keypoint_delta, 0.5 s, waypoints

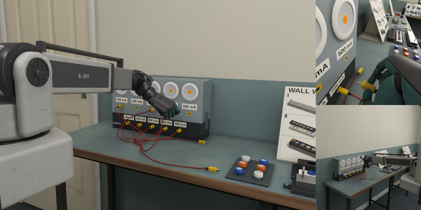R 55 269 1160, 23 87 43, 88 0 -48, 0, tips 18 36 103, 19 59 104, 7 33 70, -8 29 64, -17 31 57. Base. Camera 1205, 0 18 98, 100 -1 0

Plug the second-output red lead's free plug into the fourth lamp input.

R498500562483500506485500511t501509495i502489493m500500501r500500499l500500501 B500500500
